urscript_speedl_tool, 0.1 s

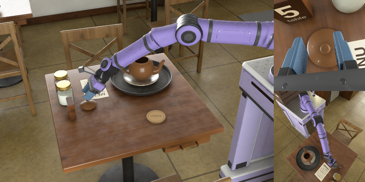R -266 971 1314, -65 74 -17, -25 0 97, 44. Camera 1798, -1 59 81, 100 2 0

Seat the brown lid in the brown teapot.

speedl(in_tool([-0.022, 0.010, 0.032, 0.00, 0.00, 0.00]), a=5)
rq_move(136)
